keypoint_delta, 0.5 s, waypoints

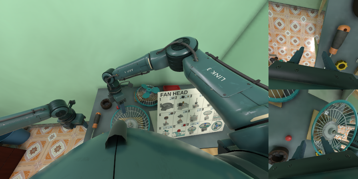R -75 468 271, 18 94 -29, 52 -34 -78, 52. L -325 548 198, 0 100 0, 100 0 -2, 62. Base. Head -8 48. Camera 1370, 0 74 67, 100 0 0

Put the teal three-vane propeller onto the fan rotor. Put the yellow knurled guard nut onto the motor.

R508454506495500500503502505 L540493484494500472505501528 B500500500
